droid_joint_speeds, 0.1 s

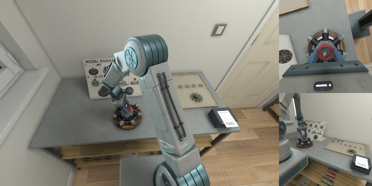R joints -21 38 14 108 -30 53 155, 469 182 114, -5 -34 -94, -99 17 -1, 52. Torso joints 517. Base. Head -5 48. Camera 2 143 767, 67 -6 -74, -9 -100 0

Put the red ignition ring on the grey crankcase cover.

[0.01, 0.06, 0.01, -0.06, 0.02, 0.03, -0.04, 0.59, 0.000, 0.000, 0.000, 0.00, 0.00, 0.00]
